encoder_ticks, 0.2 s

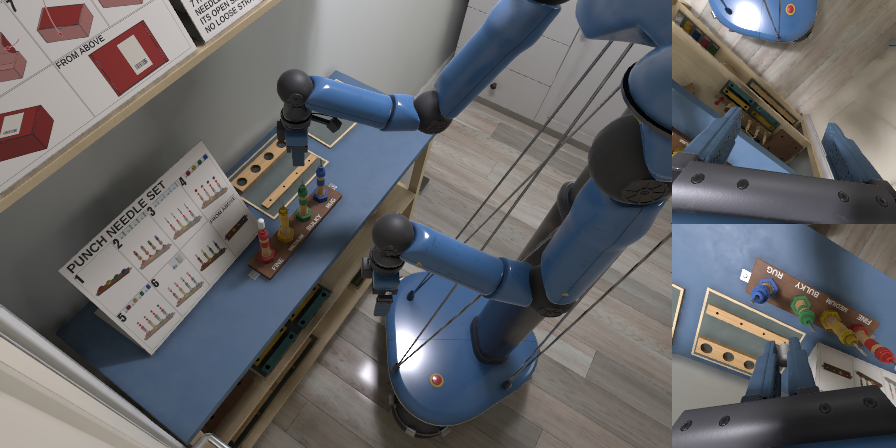R joints -5 20 93 0 -112 3, 543 -177 213, 0 0 -100, -4 100 0, 14. L joints -11 -10 123 0 -113 11, 353 161 182, 0 0 -100, 0 100 0, 94. Torso joints 837. Base. Camera 472 628 1143, -2 -55 -84, -100 -1 3
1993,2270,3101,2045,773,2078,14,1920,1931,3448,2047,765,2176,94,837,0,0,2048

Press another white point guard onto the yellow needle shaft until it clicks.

1933,2309,3044,2048,792,2139,0,1920,1931,3448,2048,765,2176,94,837,0,0,2048
